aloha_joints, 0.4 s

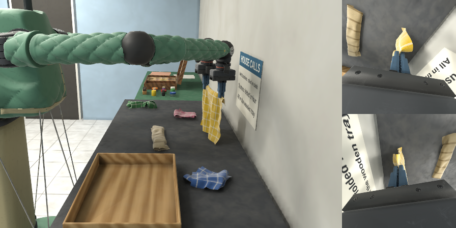R joints 95 21 -97 71 95 -86 -56, 956 -46 1097, 0 0 -100, -96 -27 0, 2. L joints 77 30 -68 84 76 -103 -24, 901 137 1098, 0 0 -100, 96 27 0, 2. Torso joints 759. Base. Camera 720 -1458 1431, 0 96 -29, 100 0 2
[1.339, 0.529, -1.191, 1.467, 1.328, -1.801, -0.422, 0.02, 1.651, 0.365, -1.692, 1.236, 1.660, -1.497, -0.983, 0.02, 0.759, 0.000, 0.000, 0.000]

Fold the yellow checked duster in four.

[1.381, 0.465, -1.207, 1.352, 1.322, -1.792, -0.669, 0.05, 1.671, 0.410, -1.693, 1.269, 1.670, -1.511, -0.796, 0.01, 0.759, 0.000, 0.000, 0.000]
